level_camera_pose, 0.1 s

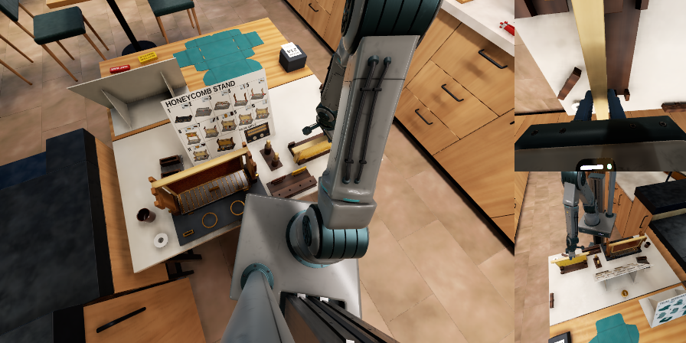R 299 676 461, 31 94 14, -41 0 91, 24. Base. Head 8 66. Camera 1599, 0 91 41, 100 0 0
R575669365531594514459500591024 B500500500 E500500

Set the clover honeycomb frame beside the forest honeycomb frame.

R575667365531594514459500591015 E499499
